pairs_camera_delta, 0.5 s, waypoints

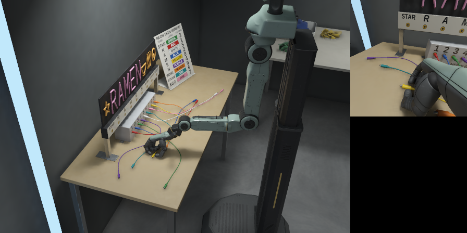R -123 222 2176, -25 96 16, -90 -29 34, 8, tips 22 37 129, 24 76 131, 8 52 89, -13 49 79. Base. Camera 2305, 0 -81 -59

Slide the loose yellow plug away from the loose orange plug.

position x=+0 y=+1 z=+1 rotation rx=+0.1 ry=+0.9 rz=+0.0 grip=-7 thumb thumb_x=+0 thumb_y=+5 thumb_z=+0 index index_x=+1 index_y=-6 index_z=+0 middle middle_x=+0 middle_y=+0 middle_z=+0 ring ring_x=+0 ring_y=-1 ring_z=-1 | base forward=+0 left=+0 turn_left=+0.0
